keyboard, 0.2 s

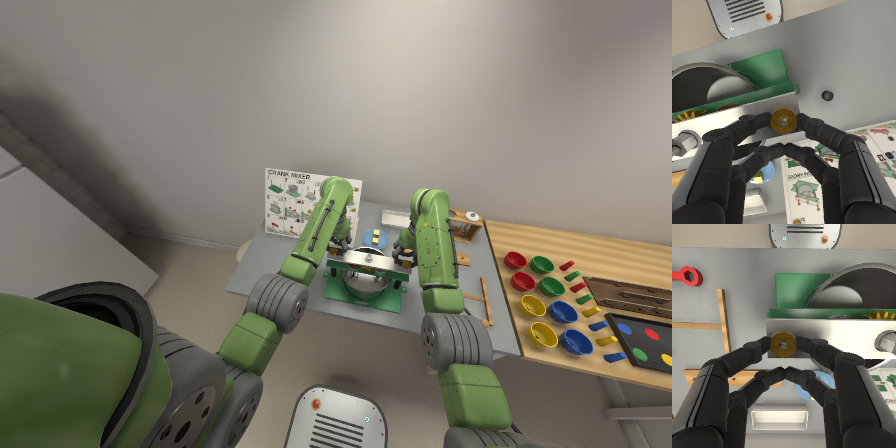R 238 647 408, 0 100 0, -98 0 18, 22, tips 19 -19 146, 18 19 146, -18 7 142, -18 -5 142. L -1 648 459, 0 100 0, -88 0 48, 22, tips 18 19 146, 18 -20 146, -18 -5 141, -18 7 142. Base. Camera 831, 0 75 66, 100 0 0

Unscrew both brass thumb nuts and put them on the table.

R> a7 s1 q24 x15 L> a6 f1 w2 q24 x15 thumb 1 -1 -1
